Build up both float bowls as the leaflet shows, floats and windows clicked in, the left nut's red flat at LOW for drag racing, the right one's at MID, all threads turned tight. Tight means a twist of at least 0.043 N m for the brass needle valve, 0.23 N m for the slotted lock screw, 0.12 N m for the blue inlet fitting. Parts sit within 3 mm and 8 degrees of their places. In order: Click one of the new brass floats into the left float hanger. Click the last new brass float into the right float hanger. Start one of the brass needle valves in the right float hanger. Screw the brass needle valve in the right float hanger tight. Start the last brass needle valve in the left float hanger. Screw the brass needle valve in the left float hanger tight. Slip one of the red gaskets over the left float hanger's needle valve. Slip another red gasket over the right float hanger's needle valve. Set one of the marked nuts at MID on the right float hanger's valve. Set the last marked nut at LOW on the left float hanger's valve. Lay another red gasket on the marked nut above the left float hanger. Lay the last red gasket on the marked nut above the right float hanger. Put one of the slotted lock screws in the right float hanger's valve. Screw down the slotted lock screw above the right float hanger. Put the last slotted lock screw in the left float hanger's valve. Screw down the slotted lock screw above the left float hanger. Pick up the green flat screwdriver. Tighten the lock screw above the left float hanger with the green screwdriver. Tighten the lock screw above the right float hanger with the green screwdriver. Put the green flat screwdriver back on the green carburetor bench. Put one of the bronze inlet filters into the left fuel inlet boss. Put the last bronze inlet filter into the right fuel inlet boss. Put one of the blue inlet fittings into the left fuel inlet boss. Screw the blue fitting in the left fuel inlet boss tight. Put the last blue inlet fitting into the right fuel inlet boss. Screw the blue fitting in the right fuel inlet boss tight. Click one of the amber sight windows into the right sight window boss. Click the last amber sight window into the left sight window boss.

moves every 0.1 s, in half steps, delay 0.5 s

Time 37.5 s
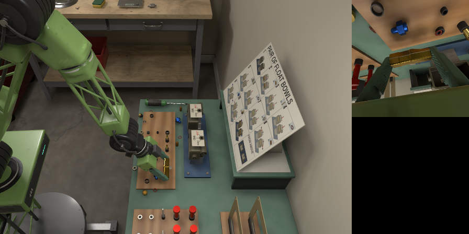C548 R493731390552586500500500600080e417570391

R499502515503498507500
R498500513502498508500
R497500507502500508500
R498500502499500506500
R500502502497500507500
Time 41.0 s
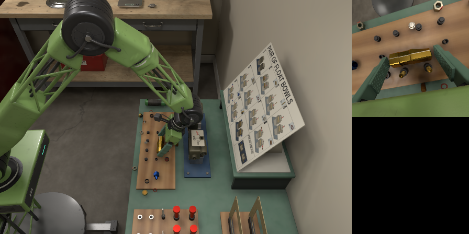C548 R485741424453588500500500600095e446594412

R500464502511450461460
R496476503509446460467
R494486501507444462500
R492488502507442462500
R496498503505440464500
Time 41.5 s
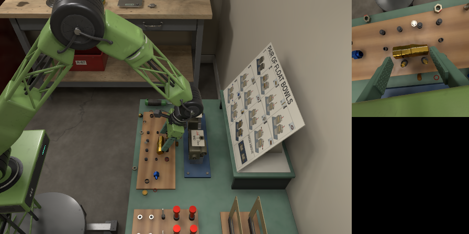C548 R488733424462593497487497599072e440589412

R495504505502440467500
R494510503500440467500
R493514503500442469500
R494514503501452475500
R496514503500462480500
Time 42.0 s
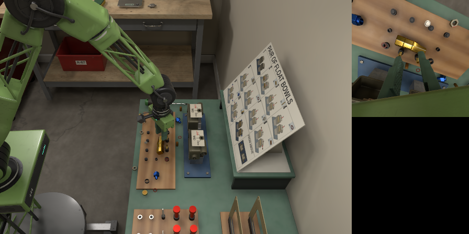C548 R487728425501600496437504578032e420574412

R496514501499466482500
R494516503499466482500
R494520503498462480500
R494520503498464480500
R496514503499472484500
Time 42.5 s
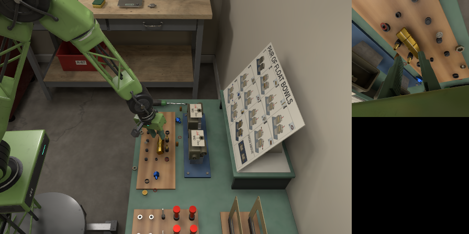C548 R486731426529596504410525537032e413569411

R496508501500482490500
hold
hold
hold
R509512502
